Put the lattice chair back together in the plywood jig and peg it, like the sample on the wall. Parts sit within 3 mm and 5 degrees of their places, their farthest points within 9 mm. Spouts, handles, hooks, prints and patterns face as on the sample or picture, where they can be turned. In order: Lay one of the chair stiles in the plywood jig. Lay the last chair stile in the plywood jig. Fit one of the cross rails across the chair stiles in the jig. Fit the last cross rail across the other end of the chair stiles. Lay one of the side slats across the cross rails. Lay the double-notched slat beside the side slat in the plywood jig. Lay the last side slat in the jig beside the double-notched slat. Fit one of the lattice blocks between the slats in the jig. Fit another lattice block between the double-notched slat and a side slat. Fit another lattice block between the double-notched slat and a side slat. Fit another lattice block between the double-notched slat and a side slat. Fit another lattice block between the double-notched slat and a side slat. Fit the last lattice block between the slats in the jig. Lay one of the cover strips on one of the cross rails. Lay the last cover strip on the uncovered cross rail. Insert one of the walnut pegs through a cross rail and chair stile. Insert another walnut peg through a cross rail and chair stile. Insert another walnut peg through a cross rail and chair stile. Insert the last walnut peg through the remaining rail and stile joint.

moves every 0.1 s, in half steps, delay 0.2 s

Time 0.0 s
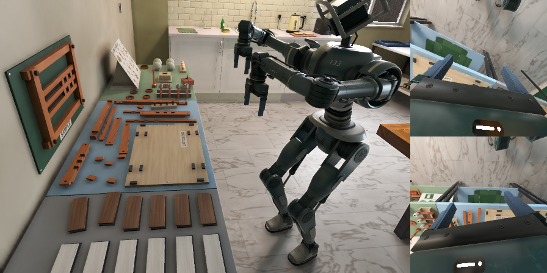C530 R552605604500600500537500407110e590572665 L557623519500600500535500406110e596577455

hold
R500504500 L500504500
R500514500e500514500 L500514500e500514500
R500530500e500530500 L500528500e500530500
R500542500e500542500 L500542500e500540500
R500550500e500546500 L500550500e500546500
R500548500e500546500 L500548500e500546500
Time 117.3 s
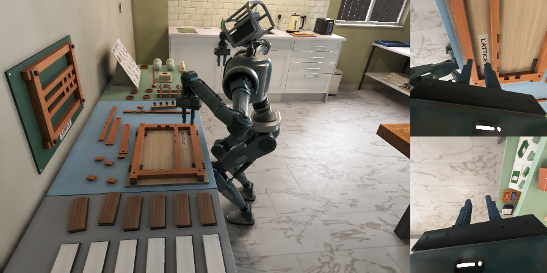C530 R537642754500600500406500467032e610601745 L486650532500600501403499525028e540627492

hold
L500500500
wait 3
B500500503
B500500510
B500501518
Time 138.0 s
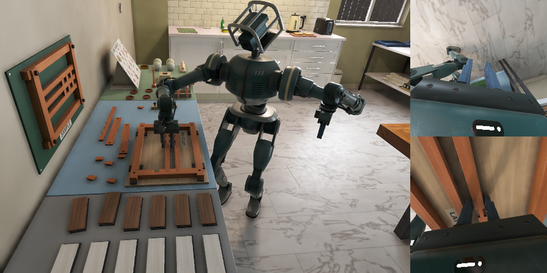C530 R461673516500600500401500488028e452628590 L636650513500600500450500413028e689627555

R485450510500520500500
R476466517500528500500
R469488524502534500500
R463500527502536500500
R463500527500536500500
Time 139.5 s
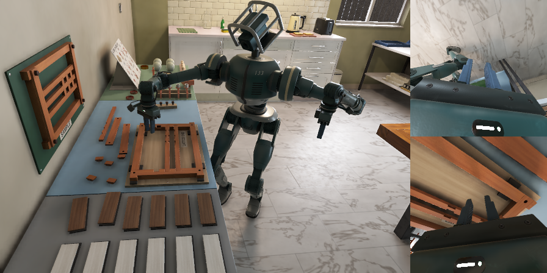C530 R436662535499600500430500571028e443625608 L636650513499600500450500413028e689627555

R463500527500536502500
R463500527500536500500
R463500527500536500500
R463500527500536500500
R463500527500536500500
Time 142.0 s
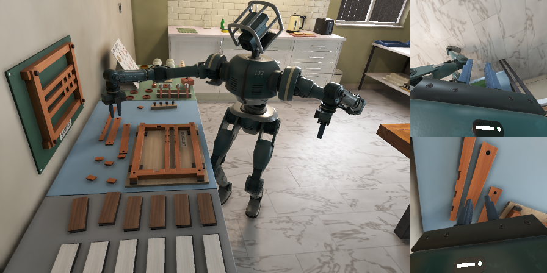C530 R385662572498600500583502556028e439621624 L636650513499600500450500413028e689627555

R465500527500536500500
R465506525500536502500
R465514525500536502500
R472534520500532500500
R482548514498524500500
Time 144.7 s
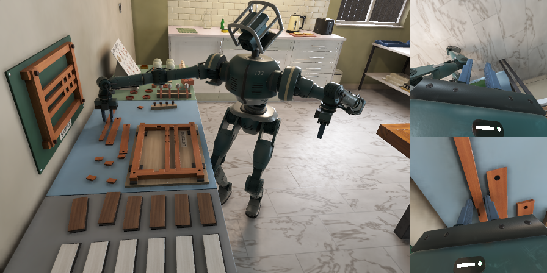C530 R372677581496600499599504511028e440623618 L636650513500600500450500413028e689627555

hold
R500500500500500500472
hold
R500500500
hold
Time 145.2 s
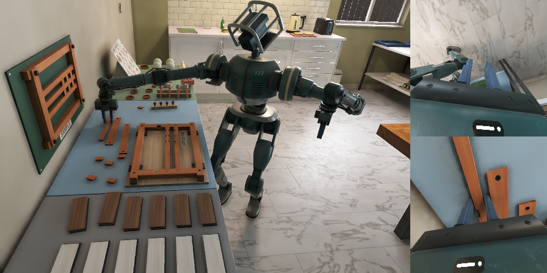C530 R372678581496600499599504511020e440623619 L636650513500600500450500413028e689627555

hold
hold
R500484500
R500464500500498500500
R504436498500494500500
R509418493500486500500
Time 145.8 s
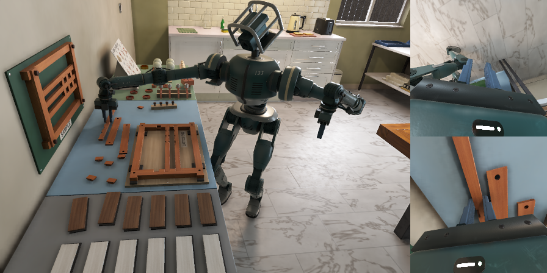C530 R372672581496600499599504512020e439622619 L636650513500600500450500413028e689627555

R516434486500476498500
R526464479500468498500
R531488474500464498500
R531496474500462498500
R533500472500462496500
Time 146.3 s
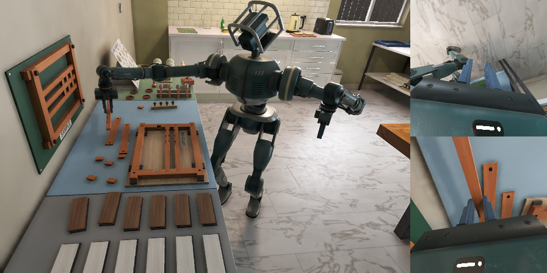C530 R378660577497600499594503535020e439618622 L636650513500600500450500413028e689627555

R533500472500464498500
R533500472502464498500
R533500474502464498500
R533500472500464498500
R531500472500464498500
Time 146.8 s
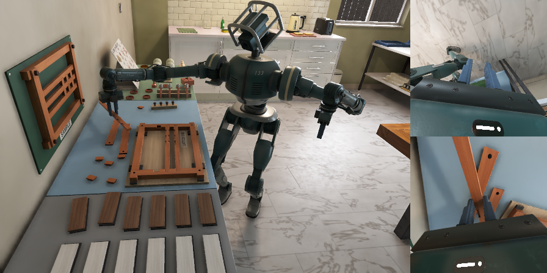C530 R388660568500600499573500568020e439620622 L636650513500600500450500413028e689627555

R533498472502462498500
R533498472502462498500
R533498472500464498500
R531500474500464498500
R533500474502464500500
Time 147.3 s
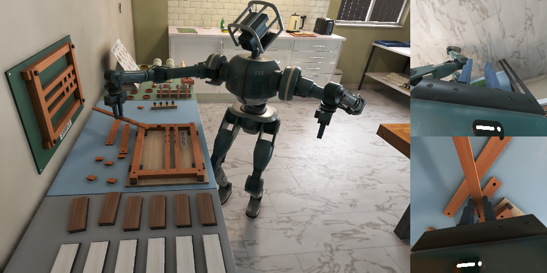C530 R397660560502600501544499590020e439621620 L636650513500600500450500413028e689627555

R533500472502464500500
R533500472502464498500
R533500474502464498500
R533498472502464500500
R531498472502464500500
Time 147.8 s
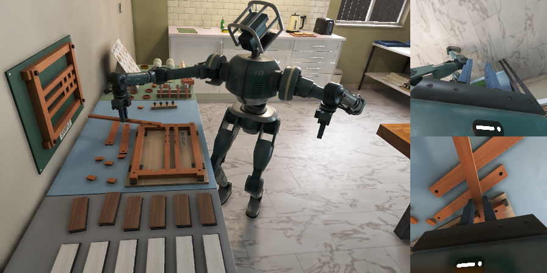C530 R405661554502600503514496599020e440621616 L636650513500600500450500413028e689627555

R531500472502462500500
R533500474502462500500
R533498474502464500500
R533498472500464500500
R533500472500464500500
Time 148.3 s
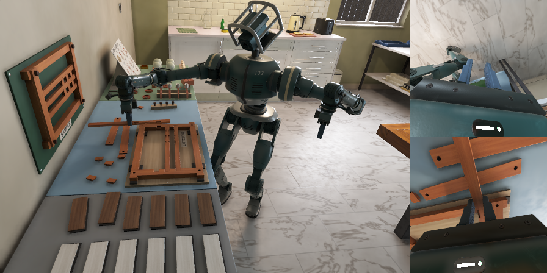C530 R415660545500600506475494597020e441622611 L636650513500600500450500413028e689627555

R533500474502464500500
R533500474502464502500
R533500472502464502500
R533500472502464500500
R531500472500464500500
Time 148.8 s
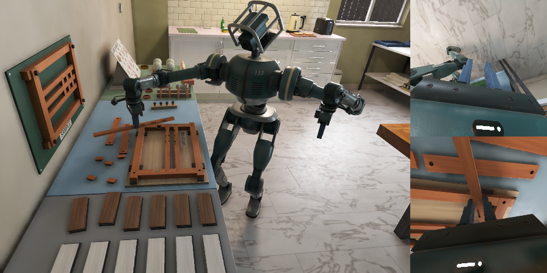C530 R423660539497600508446492584020e443622605 L636650513500600500450500413028e689627555

R533498472500462502500
R533498474500462502500
R533500474502464502500
R531500474502464502500
R533500472500464502500
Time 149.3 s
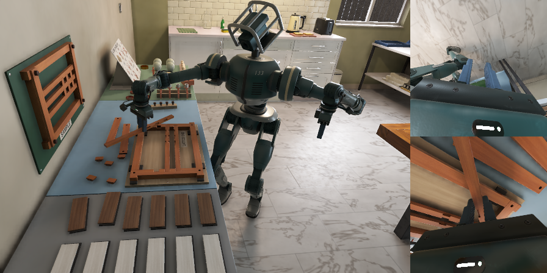C530 R432660531493599508420490560020e446621600 L636650513500600500450500413028e689627555

R533500472500464500500
R533500472500464502500
R533498474500464502500
R533498474500462502500
R533500472500462502500
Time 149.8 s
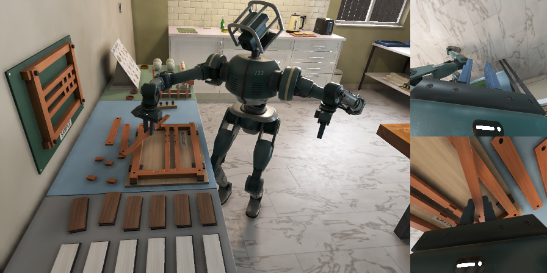C530 R442660523489599505404488525020e449621594 L636650513500600500450500413028e689627555

R533502472500464502500
R531504474500466502500
R526516479500468502500
R518526486500474500500
R509520493500486500500
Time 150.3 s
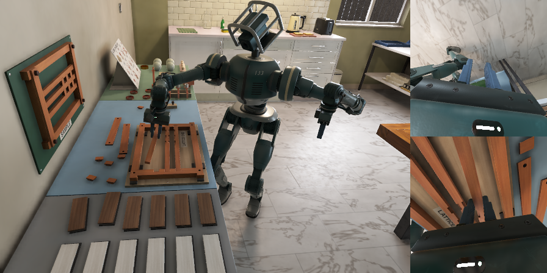C530 R449662516486599502401486495020e452621589 L636650513500600500450500413028e689627555

R502506500
R500500500
hold
R500502500
R500508500
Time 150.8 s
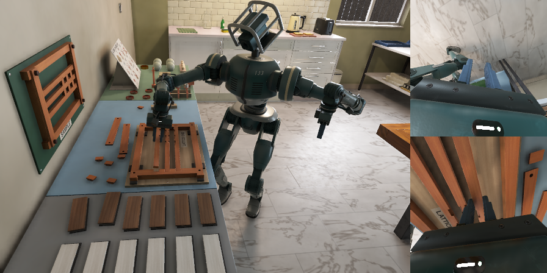C530 R450665515485599502402486488020e452622589 L636650513500600500450500413028e689627555

R500516500500498500500
hold
hold
R500500500
hold
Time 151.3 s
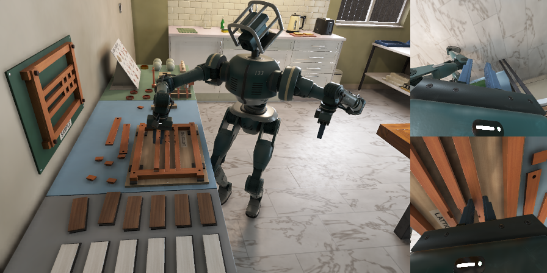C530 R450667515485599501402486488020e452623589 L636650513500600500450500413028e689627555

hold
R498506500500502500500
R496512499
R498510496
R499506494498500500500
R501506496498500500500
R502506500496500500500
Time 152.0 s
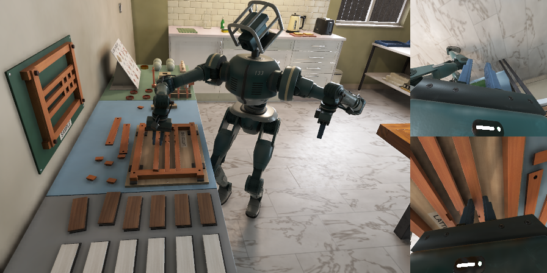C530 R450669515486599501402486488020e452624589 L636650513500600500450500413028e689627555

R502504502
R504502501
R504504501501500496500
R504504501501500490500
R500510500502502482500
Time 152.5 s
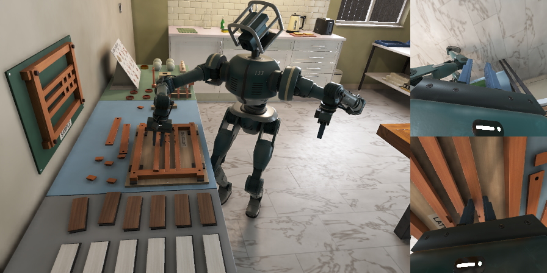C530 R451670515485599499402485489020e452625590 L636650513499600500450500413028e689627555

R498514500501502478500
R498512500500500486500
hold
R498502500500502500500
hold
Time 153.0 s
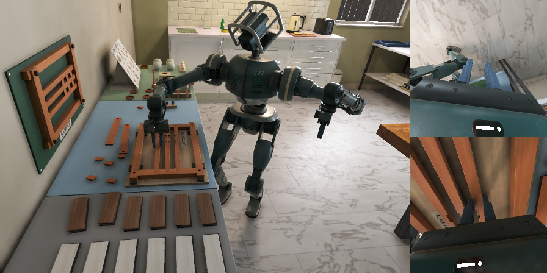C530 R451672515500600500401500488020e452626589 L636650513499600500450500413028e689627555

hold
R498502500500500500510
R498502500500500500508
hold
hold
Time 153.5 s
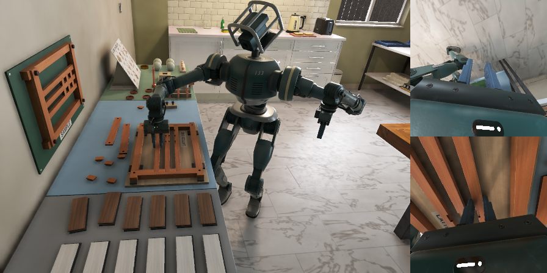C530 R450673515500600501401500488027e452626589 L636650513500600500450500413028e689627555

hold
hold
R500484500
R500466500500502500500
R495452505500510500500
R490448515500518500504
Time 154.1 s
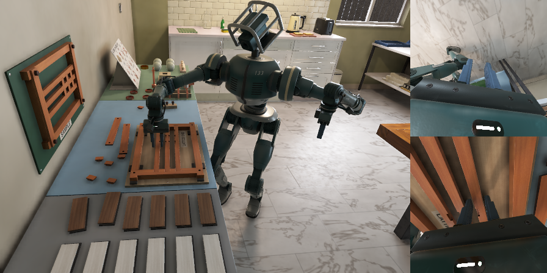C530 R450669515500600500401500489028e452625589 L636650513500600500450500413028e689627555

R481464527500528500500
R474488535500534500500
R468500538500536500500
R467500540500536500500
R469500542502534500500
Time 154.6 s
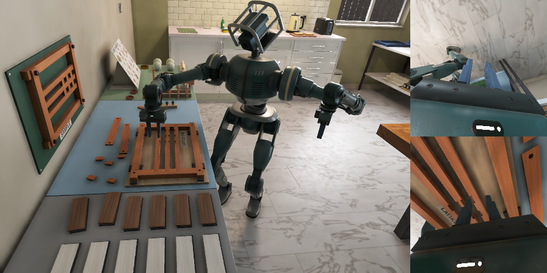C530 R445662522500600500401500516032e448622596 L636650513500600500450500413028e689627555

R469500542502536500500
R469500540500536500500
R469500540500536502500
R469500540500536500500
R467500540500536500500
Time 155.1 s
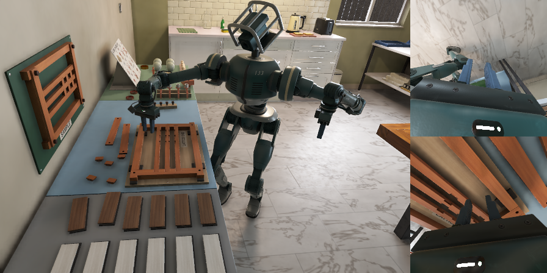C530 R436662534499600500412499548032e443623607 L636650513499600500450500413028e689627555

R467500542500534500500
R469500542500534500500
R469500540500536500500
R469498540500536500500
R469500540502536500500
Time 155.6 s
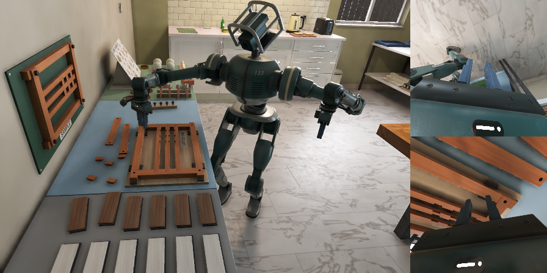C530 R427662545499600500434500575032e440623618 L636650513499600500450500413028e689627555

R469500540502536500500
R469500540500534500500
R471500540500534500500
R473500540500536500500
R474500535500534500500
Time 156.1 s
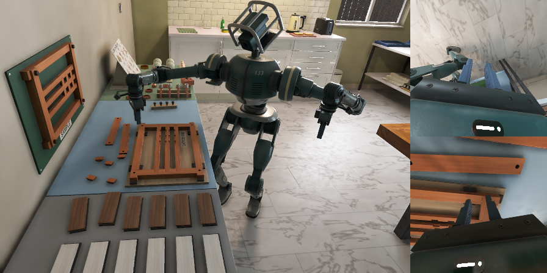C530 R419662556500600500463500593032e439622627 L636650513499600500450500413028e689627555

R481500525500524500500
R489500511500514500500
R497500504500508500500
hold
hold
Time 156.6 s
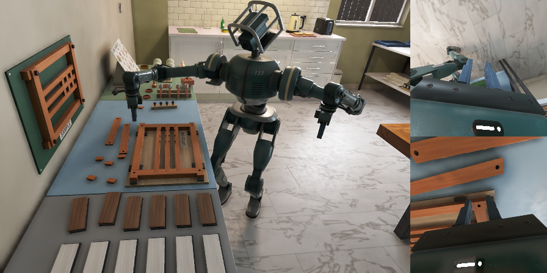C530 R415662562500600500483500598032e438622632 L636650513499600500450500413028e689627555

hold
B502501500
B507504500
R500500498 B514509500
B522514500
B529519501
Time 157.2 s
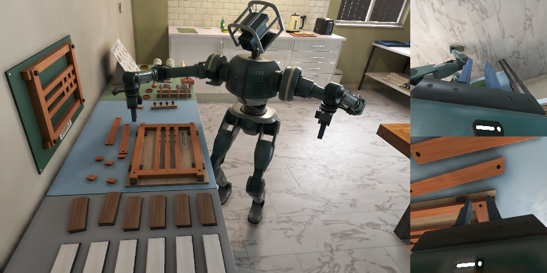C530 R415662557500600500483500598032e439622629 L636650508500600500450500413028e689627551

B535523501
B540526501
B545529501
B550532501
B553534501
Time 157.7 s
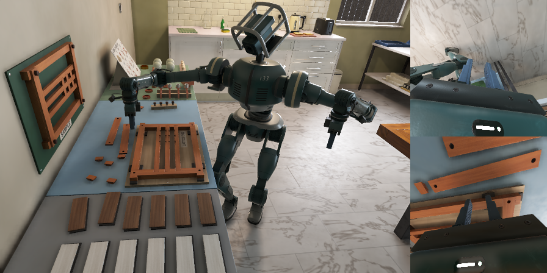C530 R418662534500600500482500598032e441622604 L639650486500600500451500413028e692627528

B555536501
B556537501
B557536501
B556536501
B554535501
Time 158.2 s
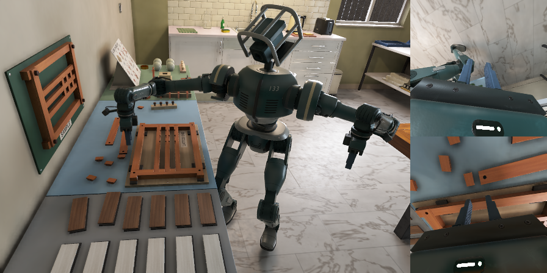C530 R422662494500600500482500598032e445622567 L644650446499600500451500413028e696627492

B552533501
B548531501
B544528500
B538525500
B533521501
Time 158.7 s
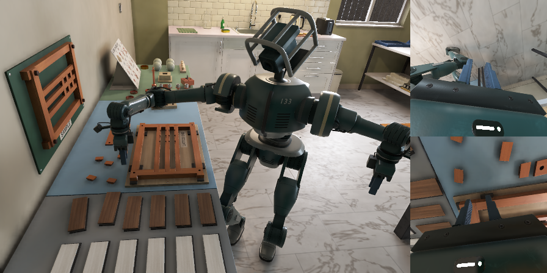C530 R425662464500600500482500598032e448622534 L647650417499600500451500413028e700627459

B526517501
B519512500
B511507500
B505503500
hold
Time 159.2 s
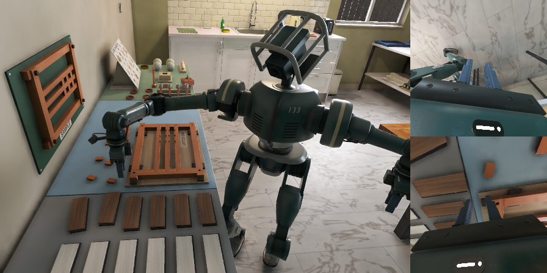C530 R427662448500600500481500598032e450622518 L649650401500600500451500413028e702627444

hold
hold
hold
R492500503500504500500
R481500506500512500500
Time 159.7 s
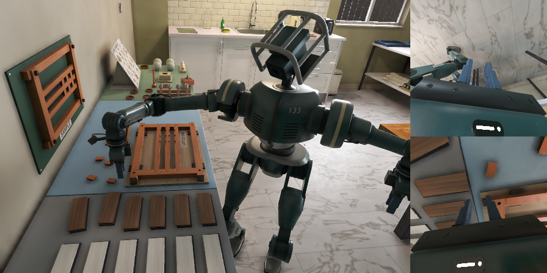C530 R427662448500600500481500598032e450622518 L649650401500600500451500413028e702627444

R456500516500522500500
R432500523500528500500
R417500528500532500500
R411504529500532500500
R411512531500532502500
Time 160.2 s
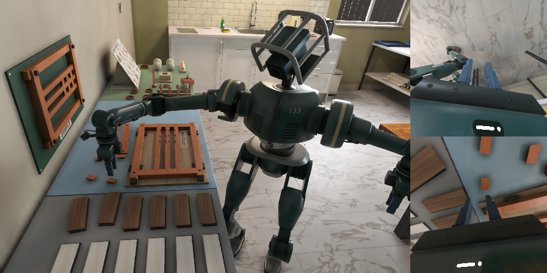C530 R413662453500600500503500600032e450621517 L649650401499600500451500413028e702627444

R415524529500532502500
R433540524502528502500
R458550515502522502500
R479542507500512502500
R492526501
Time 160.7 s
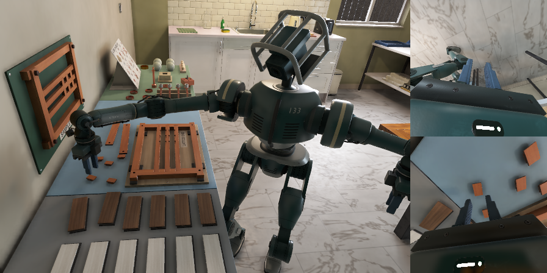C530 R393669460500600500529500596032e451621507 L649650401499600500451500413028e702627444

R498510500
hold
hold
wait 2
R500502500500502500500
R500506500
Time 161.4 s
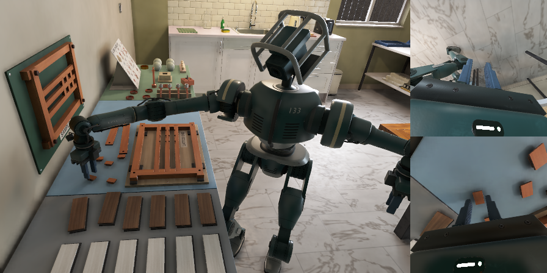C530 R392673460499600500531500595032e451622507 L649650401500600500451500413028e702627444

R500514500
R500520502
R500518502
R500514500
hold
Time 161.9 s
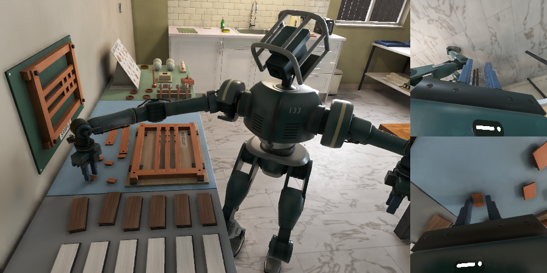C530 R392677460499600500532500595032e451624507 L649650401500600500451500413028e702627444

hold
R500500500500500500480
hold
hold
hold
